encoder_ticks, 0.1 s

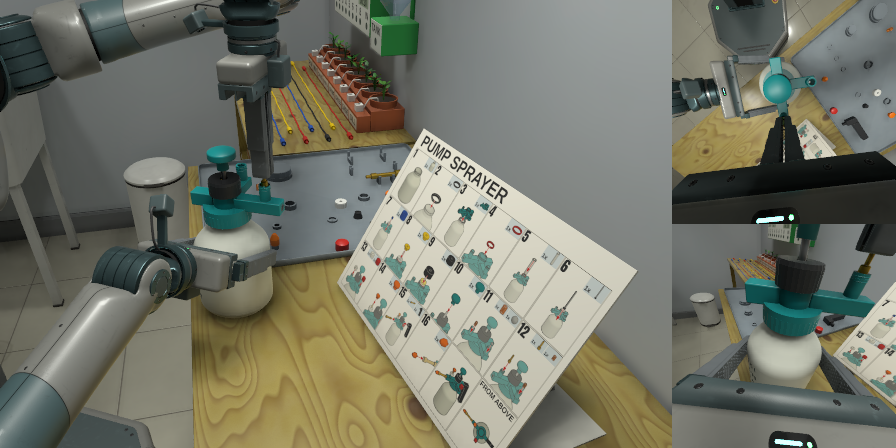R joints 56 23 -77 118 -118 38 -1, 456 189 93, 2 91 -42, 100 -2 0, 117. L joints 103 42 -83 115 105 -99 -103, 520 188 250, 0 0 -100, -3 100 0, 4. Torso joints 631. Base. Camera 836 -485 593, -25 82 -51, 96 29 0
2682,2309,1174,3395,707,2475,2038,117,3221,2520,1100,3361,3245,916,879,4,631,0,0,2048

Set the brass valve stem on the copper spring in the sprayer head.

2682,2309,1174,3395,708,2475,2039,107,3215,2521,1098,3366,3239,920,881,0,631,0,0,2048
